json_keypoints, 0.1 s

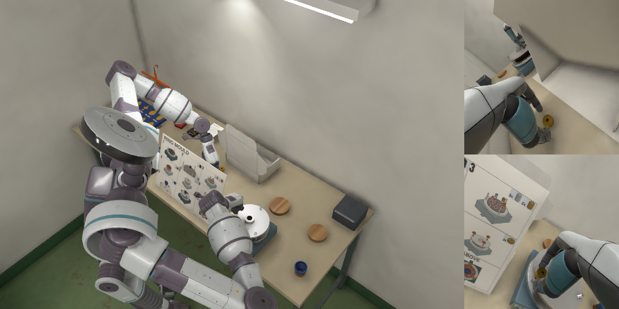R 402 127 938, 0 2 -100, 77 64 1, 13, tips 22 34 154, 24 81 156, 9 55 88. L 315 477 845, 0 0 -100, -42 91 0, 25, tips 21 -26 153, 22 -89 155, 9 -54 93. Base. Camera 388 -939 2440, 2 69 -72, 100 -7 -4
{"right": {"points": [401.7, 124.6, 1058.1, 389.3, 115.9, 937.9, 415.0, 137.3, 938.4], "thumb": [22.4, 34.0, 154.0], "index": [23.9, 81.2, 155.7], "middle": [8.8, 54.5, 88.3]}, "left": {"points": [315.7, 476.5, 965.2, 305.9, 496.9, 845.2, 325.0, 456.1, 845.2], "thumb": [21.1, -26.4, 153.2], "index": [22.1, -89.5, 155.0], "middle": [8.9, -54.3, 93.2]}, "base": [0.0, 0.0, 0.000]}

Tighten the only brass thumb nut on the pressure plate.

{"right": {"points": [401.8, 124.4, 1058.0, 387.8, 114.3, 937.8, 416.7, 138.2, 938.3], "thumb": [17.4, 31.0, 153.0], "index": [27.9, 83.2, 154.7], "middle": [8.9, 54.5, 87.5]}, "left": {"points": [315.7, 476.3, 965.2, 305.9, 496.9, 845.3, 325.0, 455.9, 845.2], "thumb": [21.2, -26.7, 153.2], "index": [22.0, -89.6, 154.9], "middle": [8.8, -53.8, 93.1]}, "base": [-0.1, 0.0, 0.000]}
